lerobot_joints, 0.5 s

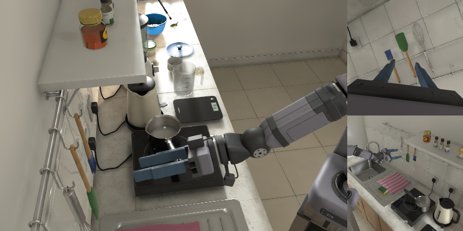R joints 47 7 120 3 -24 28, 464 -441 424, 65 -72 -24, 73 49 48, 70. Torso joints 939. Camera 784 -98 1026, -58 -45 -68, -60 80 -1
{"j1.pos": 47.1, "j2.pos": 7.1, "j3.pos": 120.3, "j4.pos": 2.6, "j5.pos": -23.5, "j6.pos": 27.8, "grip.pos": 55, "t1.pos": 939.3}

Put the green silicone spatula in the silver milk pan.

{"j1.pos": 46.9, "j2.pos": 28.7, "j3.pos": 114.3, "j4.pos": 0.1, "j5.pos": -61.2, "j6.pos": 4.5, "grip.pos": 55, "t1.pos": 939.3}
